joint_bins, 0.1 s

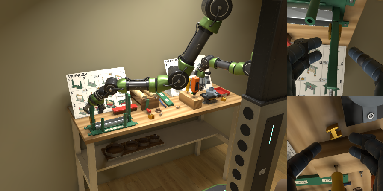R joints -11 6 84 -11 -52 -154, 564 -131 111, 0 9 -100, -99 16 2, 41, tips 0 -30 146, 12 28 147, -12 28 147. L joints 61 18 69 6 -38 -142, 446 720 155, 54 -1 -84, 2 100 0, 40, tips 0 29 145, 12 -28 146, -12 -28 146. Torso joints 820. Base. Camera -866 1095 840, 81 -43 -40, -46 -89 1

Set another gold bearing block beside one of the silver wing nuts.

127 129 123 127 132 128 85 128 128 128 128 128 128 128 128 128 128 128 128 128 128 128 81 128 128 128 128 128 128 128 128 128 128 128 128 128
